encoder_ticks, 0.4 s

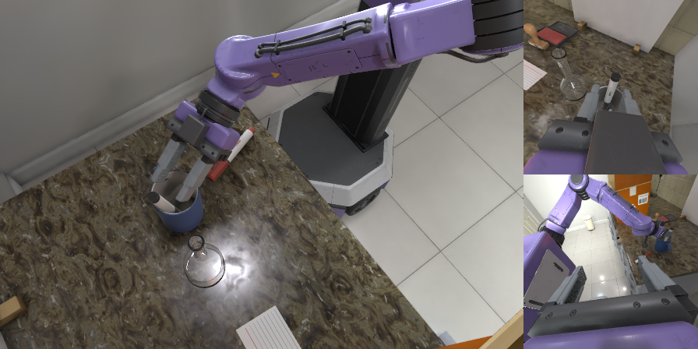R joints 134 78 79 128 138 64 -55, 353 -100 346, 5 91 -42, 100 -6 -2, 94. L joints 128 29 39 100 35 63 -90, 679 221 128, 81 25 -54, 30 -95 2, 41. Torso joints 750. Camera 745 529 754, -27 -35 -90, -82 58 3
3578,2937,2945,3503,3619,2777,1419,94,3507,2379,2497,3189,2447,2767,1025,41,750

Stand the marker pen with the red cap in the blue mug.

3578,2936,2945,3502,3619,2777,1419,94,3601,2419,2535,3366,2615,2864,951,41,750
